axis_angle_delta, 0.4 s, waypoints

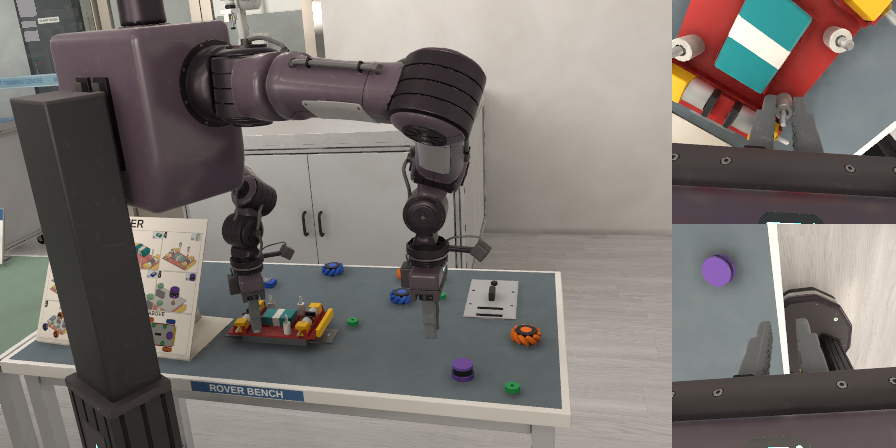R 290 -357 951, 0 0 -100, -88 -48 0, 22. L 236 74 854, 0 0 -100, -52 -85 0, 14. Base. Camera -490 -967 1482, 65 69 -32, 70 -71 -9

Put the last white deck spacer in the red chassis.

right position: 0.0 0.0 0.0
left position: 0.0 0.0 0.0; rotation: -0.13 -0.56 0.82 0.1; gripper: 2.9
base: 0.0 0.0 0.0
